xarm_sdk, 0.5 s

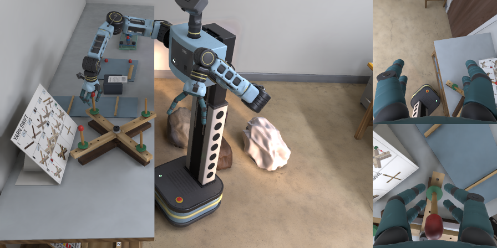R 547 -171 160, 6 -12 -99, -90 -43 0, 34, tips 19 -25 131, 19 25 131, -19 25 131, -19 -26 131. L 402 471 435, 42 24 -88, 73 -67 16, 112, tips 19 66 131, 19 -66 131, -19 -66 131, -19 66 131. Base. Camera 1021 1295 1196, -47 -63 -61, -83 55 7
right.set_servo_cartesian([547.0, -171.1, 159.5, 180.0, -7.5, -64.7])
right.set_gripper_position(257)
right.move_thumb(18.7, -25.0, 131.4)
right.move_index(18.6, 25.0, 131.2)
right.move_middle(-18.6, 25.2, 130.8)
right.move_ring(-18.6, -25.5, 130.8)
left.set_servo_cartesian([402.0, 471.2, 435.4, 169.5, -26.9, 52.4])
left.set_gripper_position(850)
left.move_thumb(18.6, 66.1, 131.0)
left.move_index(18.6, -66.1, 131.1)
left.move_middle(-18.6, -66.1, 131.1)
left.move_ring(-18.6, 66.1, 131.0)
base.move(0.0, 0.0, 0.0)

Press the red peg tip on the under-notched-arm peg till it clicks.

right.set_servo_cartesian([546.9, -171.2, 143.9, 179.8, -7.0, -64.9])
right.set_gripper_position(102)
right.move_thumb(18.7, -13.0, 131.4)
right.move_index(18.6, 15.4, 131.1)
right.move_middle(-18.6, 18.3, 130.8)
right.move_ring(-18.6, -18.6, 130.7)
left.set_servo_cartesian([401.9, 471.6, 435.2, 169.5, -26.8, 52.4])
base.move(0.1, 0.0, 0.0)
